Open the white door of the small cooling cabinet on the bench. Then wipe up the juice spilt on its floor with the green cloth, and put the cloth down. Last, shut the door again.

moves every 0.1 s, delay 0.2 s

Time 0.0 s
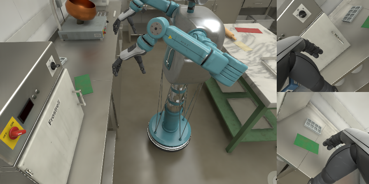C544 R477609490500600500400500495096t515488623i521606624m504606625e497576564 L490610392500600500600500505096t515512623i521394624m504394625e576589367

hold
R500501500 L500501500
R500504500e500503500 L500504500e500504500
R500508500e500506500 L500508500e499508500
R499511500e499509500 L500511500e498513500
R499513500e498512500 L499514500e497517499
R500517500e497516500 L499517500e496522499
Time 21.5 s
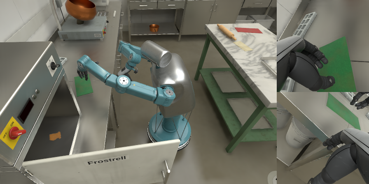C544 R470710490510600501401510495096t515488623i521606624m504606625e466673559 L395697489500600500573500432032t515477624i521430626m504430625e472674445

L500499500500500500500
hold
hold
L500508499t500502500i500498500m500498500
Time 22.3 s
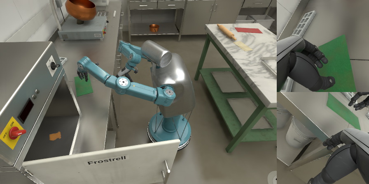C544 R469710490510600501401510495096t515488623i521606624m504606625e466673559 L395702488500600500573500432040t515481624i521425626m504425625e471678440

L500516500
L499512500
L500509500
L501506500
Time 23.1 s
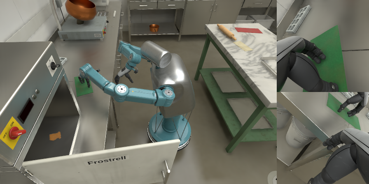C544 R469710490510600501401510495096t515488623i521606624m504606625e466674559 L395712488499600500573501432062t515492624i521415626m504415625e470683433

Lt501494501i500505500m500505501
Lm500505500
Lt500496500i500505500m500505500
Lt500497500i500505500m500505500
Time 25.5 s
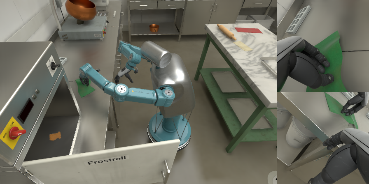C544 R470710490510600501401510495096t515488623i521606624m504606625e466674559 L395711488499600501573501432012t515471625i522441626m504446625e470683434

Lt501493500m500505500
L499504499t501492499
Lt501491499
Lt501491499
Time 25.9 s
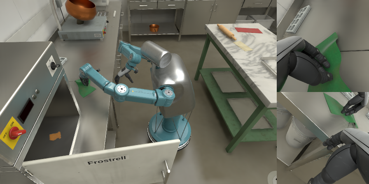C544 R470710490510600501401510495096t515488623i521606624m504606625e466674559 L395711488499600500573501432005t514466625i522443625m504451626e470683434

Lt502490497i499504499m500503498
Lt503477491i499513495m501508496
Lt505467483i498521491m501512493
Lt504468482i499520490m501512493
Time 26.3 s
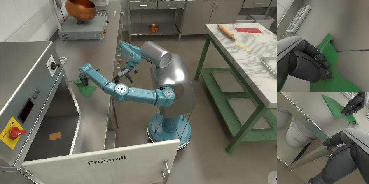C544 R470710490510600501401510495096t515488623i521606624m504606625e466674559 L395712488500600500573500431000t515460625i521444625m504453625e470683434

Lt504472484m500508495
L500501500i497518491
Li499520490m500504498
L499500499
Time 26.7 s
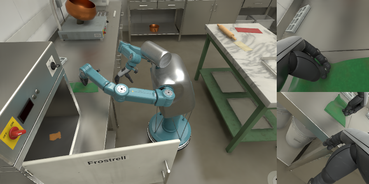C544 R470710490510600501401510495096t515488623i521606624m504606625e466674559 L395712488500600500573500431000t515452622i520446624m505461620e470683434

hold
L500497500
L501488500
L501477499
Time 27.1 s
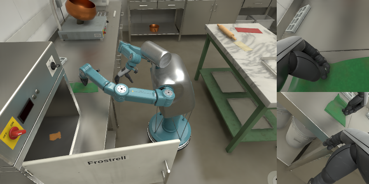C544 R469710490510600501401510495096t515488623i521606624m504606625e466674559 L395712488500600500573500432000t515452622i520446625m505462621e470683434

L504470494
L508468488500498501500
L515472477500496501500t504477487i500518491m500498499
L522478468500495500500t502484491i500513494m499496500e511488454
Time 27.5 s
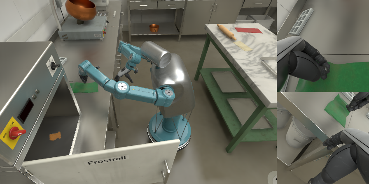C544 R469710490510600501401510495096t515488623i521606624m504606625e466674559 L396702486500600500573500432000t515452622i520446625m505462621e471677434

L527484462501493500500t501492495i501508497m499494502e514492446
L529488459501493500500t500501499i502503499m498492505
L529491458500493500500t500508502i501499501m498491506
L529491458500493500500
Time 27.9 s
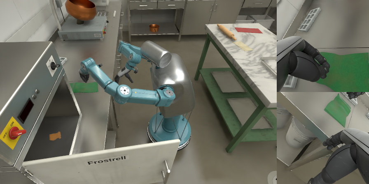C544 R469710490510600500401510495096t515488623i521606624m504606625e466674559 L406693472498600501579502439000t515451621i521444625m505460620e477674413

L530490458500493500500t499506501
L529490458500493500500
L527490457500493500500t500489495i499509496m501503498e527499465
L525491456501492500500t502476489i499517492m501508495e529500468
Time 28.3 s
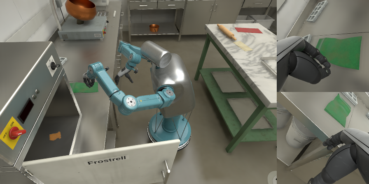C544 R469710490510600500401510495096t515488623i521606624m504606625e466674559 L419688455497600500585503447000t515458622i522443626m503451625e488675395

L522492454501491500500t504471485i498520490m502510494e528501472
L517493452500491500500t503481490i498513493m501506496
L511494450500490500500t501493496i498508497m501502499
L507495449500489500500t501501500i499503499m501499501
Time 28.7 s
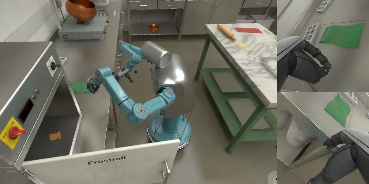C544 R469710490510600501401510495096t515488623i521606624m504606625e466674559 L429685435495600501591505458000t515448619i523448624m503455623e500676382

L502497449500489500500t500509503i500498501m501497502
L498497449500489501500t499510503i499497501m500496502
L496498449500489501500t498509502i500498501
L496498448500488501500t498508502m500497501e514503492
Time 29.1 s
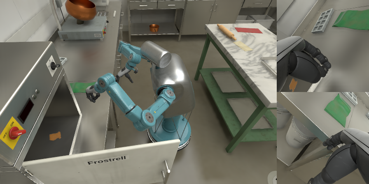C544 R469710490510600500401510495096t515488623i521606624m504606625e466674559 L432683414494600501596506473000t516451619i523444625m504454624e508679376

L496499449500488501500i500501500e511500494
L496498449500489501500t499497499i499505498m500502499e508499496
L495499452500489501500t498507502i499505500m500499501
L496498456500490502500
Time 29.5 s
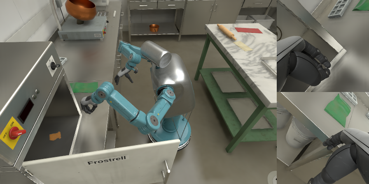C544 R469710490510600501401510495096t515488623i521606624m504606625e466674559 L431682391493600501599507490000t515458621i523444626m504451625e513680373

L498498465500492501500
L498499475500494501500i500502500m500499500
L498499487t500501501
L499500496499499500500t501500501
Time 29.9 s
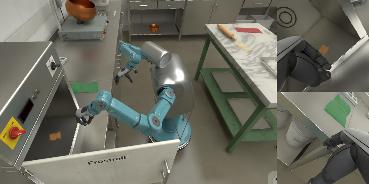C544 R469710490510600501401510495096t515488623i521606624m504606625e466674559 L429681373491600500600509504000t513465623i522448626m504450626e513680373

Lt501499501
L500500501t501498501
L501500502t501500500i499494499m500493500
L501500512t501506500i499488500m500487500
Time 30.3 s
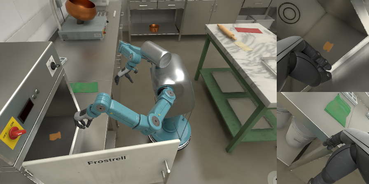C544 R469710490510600501401510495096t515488623i521606624m504606625e466674559 L429681372491600500599509505000t514464624i522449626m504450625e513680373

L501500525500500499500t501512500i500484501m500487500
R500500500 L501501538t501515501i500481500m501486500
L502502547500500498500t501517500i500482499m500484500
L503502552501500497500t500518500i500481499m500483500e492494506
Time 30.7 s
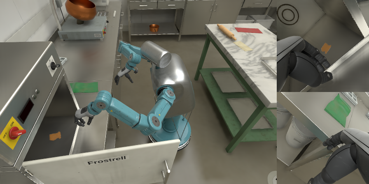C544 R469710490510600501401510495096t515488623i521606624m504606625e466674559 L429681379492600499600508505019t515471624i521436626m504438625e513680373

L503502554501500497500m500483500e490491508
L503501554500500498500t500508500e488490510
L502502554500500498500
L500503554501500498500
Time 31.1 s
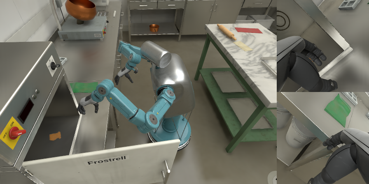C544 R469710490510600501401510495096t515488623i521606624m504606625e466673559 L430682402495600500600505505058t515490624i521416625m504418625e508677376

L497504553501500498500
L493504552500501498500
L488506551500501498500e476489526
L483508548e477489528
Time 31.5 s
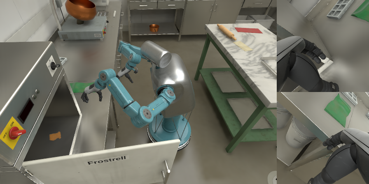C544 R469710490510600501401510495096t515488623i521606624m504606625e466674559 L429683425498600500600502506063t515492624i521415625m504414625e499673384

L479508546
L475509543
L472511540500500500500
L470512538
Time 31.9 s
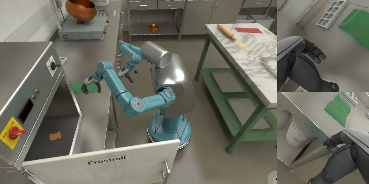C544 R469710490510600501401510495096t515488623i521606624m504606625e466674558 L421687445500600500600500505063t515492624i521415625m504414625e488669398

L469512537
L469512538
L469511537e485501543
L470511536e487502546
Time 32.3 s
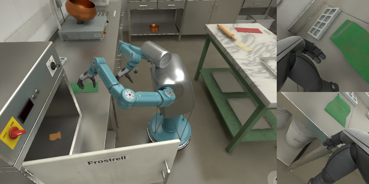C544 R469710490510600501401510495096t515488623i521606624m504606625e466674559 L408692461500600500600500505063t515492624i521415625m504414625e478670415

L472510534e489504548
L477509528e493506542
L483506520e497503533
L490503510
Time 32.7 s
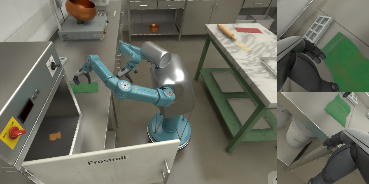C544 R469710490510600501401510495096t515488623i521606624m504606625e466673558 L396696476501600500600499505063t515492624i521415625m504414625e473672435

hold
L499499500
hold
hold
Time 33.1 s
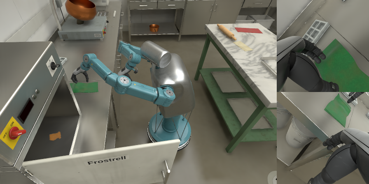C544 R469710490510600501401510495096t515488623i521606624m504606625e466674559 L392697480500600500600500505063t515492624i521415625m504414625e473672440

L499509500
L498518499
L497524499
L498525499500501500500
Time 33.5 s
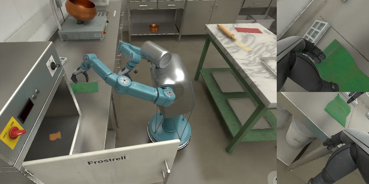C544 R469710490510600501401510495096t515488623i521606624m504606625e466674559 L392700480500600500600500505063t515492624i521415625m504414625e472674439

L499522500
L499517500
L500513500
L500510500
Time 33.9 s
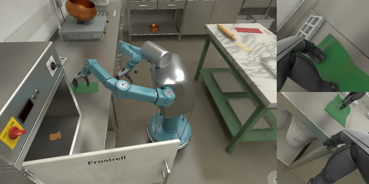C544 R469710490510600501401510495096t515488623i521606624m504606625e466674559 L391710480500600500600500504063t515492624i521415625m504414625e471679435

L500506500
Lm500501500
hold
Lm500501501
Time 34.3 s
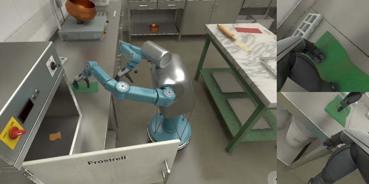C544 R470710490510600501401510495096t515488623i521606624m504606625e466674559 L391712480499600500600501504063t515492624i521415625m504414625e471679435

Lt500497500i500503500m500503501
Lt500495500i500505500m500505500
Li500505500m500505500
Lt500495500i500505500m500505500
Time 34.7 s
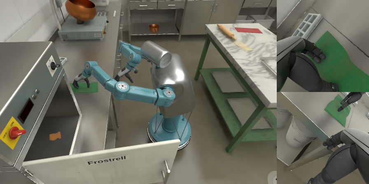C544 R470710490510600501401510495096t515488623i521606624m504606625e466674559 L391712480499600500600501504062t515492624i521416625m504415625e471679435

Lt501495500i500505500m500505500
Lt501495500i500505500
Lt501495500i500505500m500504500
Lt501495500i500505500m500504500
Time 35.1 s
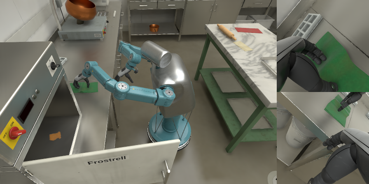C544 R470710490510600501401510495096t515488623i521606624m504606625e466674559 L391712480499600500600501504054t514490624i521421625m504420625e471680435

Lt500495500i500505500m500504500
Lt500495500i500505500m500504500
Lt500494500i500505500m500504500
L500506499500500499500i500505500m500504500
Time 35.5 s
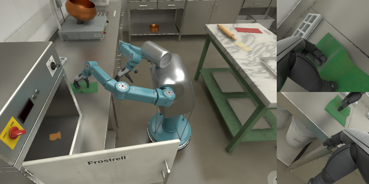C544 R470710490510600501401510495096t515488623i521606624m504606625e466674559 L391712480499600500600501504048t515488624i521425625m504424625e471680435

Lt501495500i500506500m500504500
Lt501495500i500506500m500504500
Lt500495500i500506499m500504500
Lt500495500i500506499m500504500
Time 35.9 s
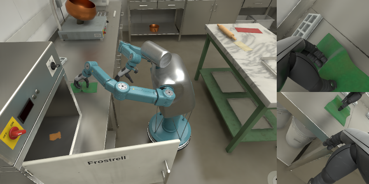C544 R470710490510600501401510495096t515488623i521606624m504606625e466674559 L391712480499600500600501504041t515484624i521429626m504428625e471680434

Lt500495500i500506500m500504500
Lt500495500m500504500
L499506500t500494500i500504500m500504500
Lt500494500i500506500m500504500
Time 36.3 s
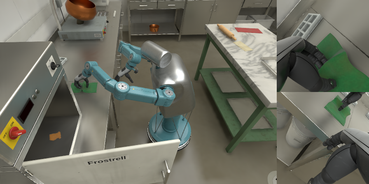C544 R470710490510600501401510495096t515488623i521606624m504606625e466674559 L391712480499600500600501504032t515482624i521435626m504433625e471680435

Lt501494500m500504501
Lt501493500i500506500m500504501
Lt501493500i500506500m500505500
Lt501493500i500506500m500505500
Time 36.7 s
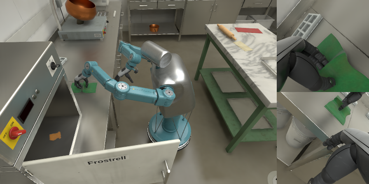C544 R470710490510600501401510495096t515488623i521606624m504606625e466674559 L391711480499600500600501504024t515478625i521440626m504438625e471680435

Lt500493500i500507500m500505500
Lt500492499i500507499m500505500
Lt500492499i500508498m500505499
Lt500496499m500506500
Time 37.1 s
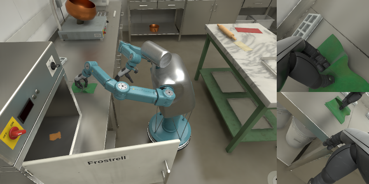C544 R470710490510600501401510495096t515488623i521606624m504606625e466674559 L391711480499600500600501504014t515473625i521446626m504442626e471679435

Lm500505500
Lm500505500
Lt501490498i499503499m500501499
Lt502476493i498511495m500505497
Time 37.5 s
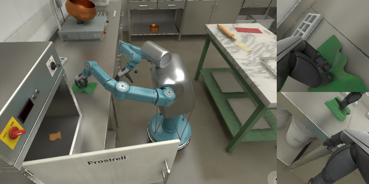C544 R470710490510600501401510495096t515488623i521606624m504606625e466674559 L391712480499600500600501504007t515472625i522452625m504448625e470679435

Lt504464485i497519490m501509494
Lt505463483i497522488m501510494
hold
L500505499i497522488m499510495
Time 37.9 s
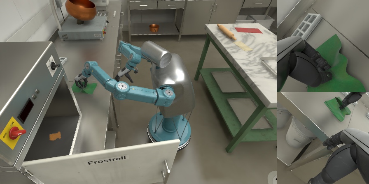C544 R470710490510600501401510495096t515488623i521606624m504606625e466674559 L391712480499600500600501504000t514466624i521452625m505450624e470680435

hold
L500504499i497523488m499511495
Lt505465483i497523487
L500503499t506464483i497524487m503511495
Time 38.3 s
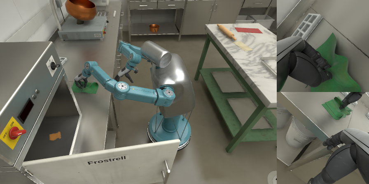C544 R470710490510600501401510495096t515488623i521606624m504606625e466674559 L391712480499600500600501504000t514466624i521452625m502450624e471680435

L500501499
L500491499t506463483m503511494
L501479498m503511494
L506468494
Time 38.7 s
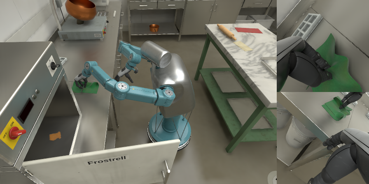C544 R469710490510600501401510495096t515488623i521606624m504606625e466674559 L391711480500600500600500504000t514466624i521453625m502451625e471679435

L512466488t505463482
L520471477500500501500e509482469
L528478469
L533484462
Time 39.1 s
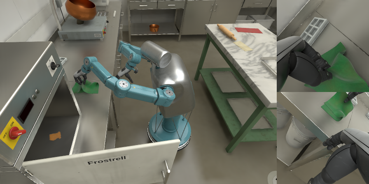C544 R469710490510600500401510495096t515488623i521606624m504606625e466674559 L395698476499600500600501504000t514466624i521453625m507451625e473672430

L535487461500500500500
L536488460
L536489460500499500500e524498455
L535489459e527497458
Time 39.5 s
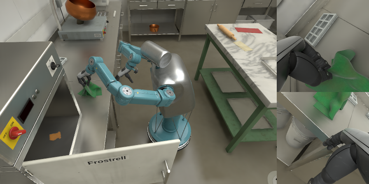C544 R469710490510600500401510495096t515488623i521606624m504606625e466674559 L409691461497600500600503504000t514466624i521453625m507451625e481670408

L534489458500500500500
L531489456
L526491453500500500500
L519493450
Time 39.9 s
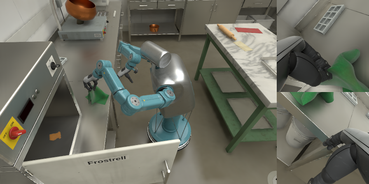C544 R470710490510600500401510495096t515488623i521606624m504606625e466674559 L424686443496600500600504504000t514466624i521453625m507451625e493671391

L513494448500500500500
L506495447500500501500e525509478
L500497446e522509482
L498498446499499501500e518508486
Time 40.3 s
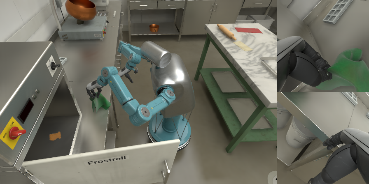C544 R470710490510600500401510495096t515488623i521606624m504606625e466674559 L432683422495600500600505504000t514466624i521453625m507451625e505675379

L496498446
L495498446500500501500
L495499446500500501500
L496498448
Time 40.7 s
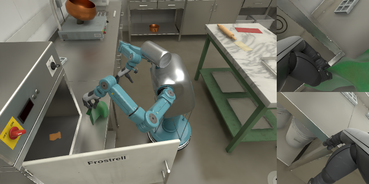C544 R470710490510600500401510495096t515488623i521606624m504606625e466674559 L431682399494600500600506505000t514466624i521453625m507451625e512679374

L496497453499499502500
L497499463
L498500473
L499500485
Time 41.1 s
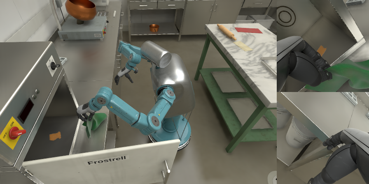C544 R469710490510600501401510495096t515488623i521606624m504606625e466674559 L429681376492600500599508505000t514466624i521453625m507451625e513680373

hold
hold
hold
hold
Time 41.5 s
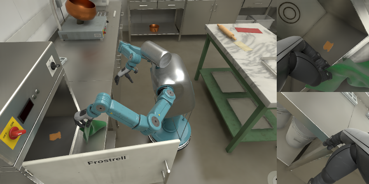C544 R469710490510600501401510495096t515488623i521606624m504606625e466674559 L429681372491600500599509505000t514466624i521453625m507451625e513680373

L494501501500500504500
L487503502499499509500e506504496
L480506503499497513500
L475507504499497515500
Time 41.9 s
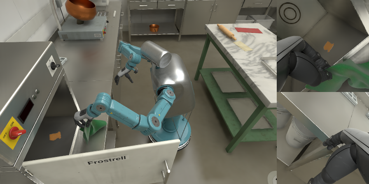C544 R469710490510600501401510495096t515488623i521606624m504606625e466674559 L427682372488599499599513506000t514466624i521453625m507451625e514681372

L472509504499496517500
L471510505498496518500
L471510505498496518500
L470511505498497518500
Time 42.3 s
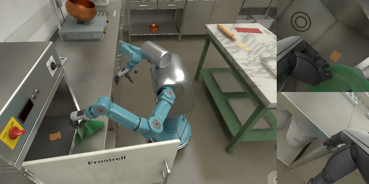C544 R469710490510600501401510495096t515488623i521606624m504606625e466674559 L414685374463593494592538511000t513466624i521453625m507451625e516687370

L469515504499497517500
L470518503499497514500
L473521502499499509500
L477522501499500505500
